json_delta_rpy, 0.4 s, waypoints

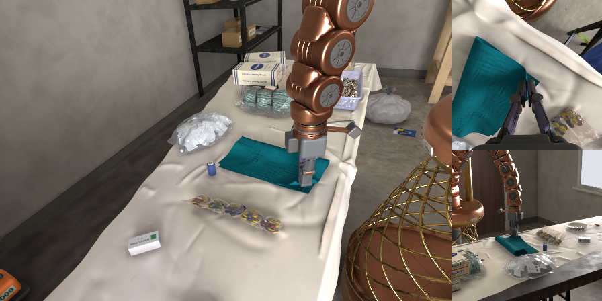R 420 254 28, 0 0 -100, -53 85 0, 3. Camera 327 738 457, 43 -70 -57, -88 -46 -10

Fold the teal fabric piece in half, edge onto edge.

{"arm": {"position": {"x": -1.3, "y": 0.1, "z": -2.3}, "rotation": {"roll": 0.0, "pitch": 0.1, "yaw": 0.0}, "grip": 0.05}}
